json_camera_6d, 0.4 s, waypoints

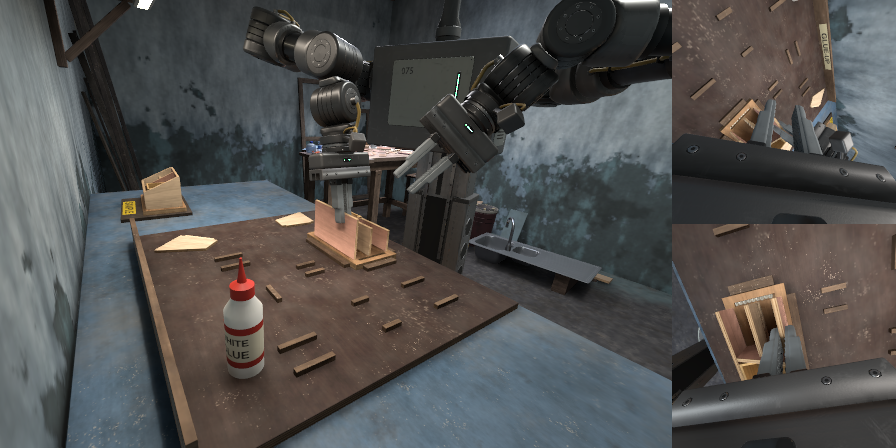R 14 -15 627, 7 98 16, -82 15 -55, 5. L 112 -70 496, -74 66 15, -67 -74 -7, 22. Base. Camera 292, 5 -94 -33
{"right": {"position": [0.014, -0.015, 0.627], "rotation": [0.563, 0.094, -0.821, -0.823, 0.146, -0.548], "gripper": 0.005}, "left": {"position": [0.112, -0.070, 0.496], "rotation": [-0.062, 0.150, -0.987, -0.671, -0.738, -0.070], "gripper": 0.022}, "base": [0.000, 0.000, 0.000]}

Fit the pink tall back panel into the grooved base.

{"right": {"position": [0.014, -0.015, 0.626], "rotation": [0.564, 0.095, -0.821, -0.823, 0.146, -0.549], "gripper": 0.027}, "left": {"position": [0.112, -0.069, 0.496], "rotation": [-0.062, 0.149, -0.987, -0.671, -0.738, -0.070], "gripper": 0.022}, "base": [0.000, 0.000, 0.000]}
